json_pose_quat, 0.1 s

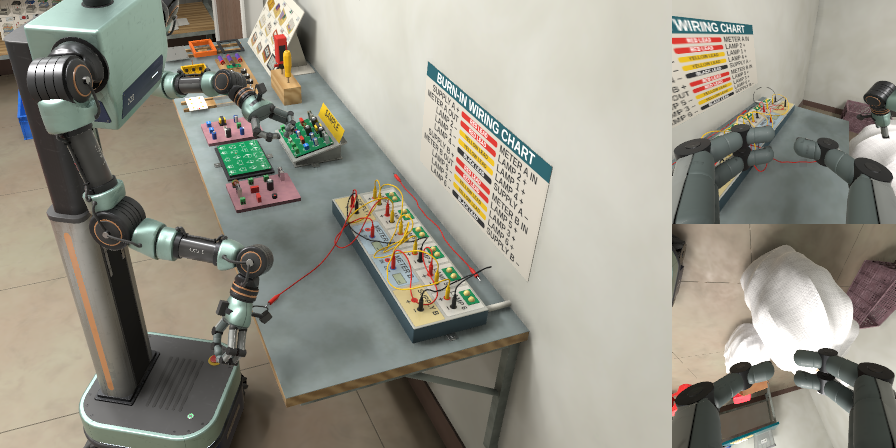R 403 -412 66, -25 -53 -81, 65 -71 27, 18, tips 0 -18 130, 12 17 131, -12 17 130. L 420 145 325, 78 -54 -32, -57 -82 0, 18, tips 0 18 129, 12 -17 131, -12 -17 130. Base. Camera 848 -1395 1197, -15 79 -59, 98 19 0
{"right": {"position": [0.403, -0.412, 0.066], "rotation": [0.223, 0.901, 0.306, -0.212], "gripper": 0.018, "thumb": [0.000, -0.018, 0.130], "index": [0.012, 0.017, 0.131], "middle": [-0.012, 0.017, 0.130]}, "left": {"position": [0.420, 0.145, 0.325], "rotation": [0.174, 0.775, -0.246, 0.555], "gripper": 0.018, "thumb": [0.000, 0.018, 0.129], "index": [0.012, -0.017, 0.131], "middle": [-0.012, -0.017, 0.130]}, "base": [0.000, 0.000, 0.000]}

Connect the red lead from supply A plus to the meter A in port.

{"right": {"position": [0.403, -0.411, 0.066], "rotation": [0.224, 0.901, 0.306, -0.213], "index": [0.012, 0.017, 0.130], "middle": [-0.012, 0.017, 0.131]}, "left": {"position": [0.420, 0.146, 0.324], "rotation": [0.175, 0.775, -0.246, 0.555], "thumb": [0.000, 0.019, 0.129], "index": [0.012, -0.017, 0.130]}, "base": [0.008, 0.050, 0.002]}
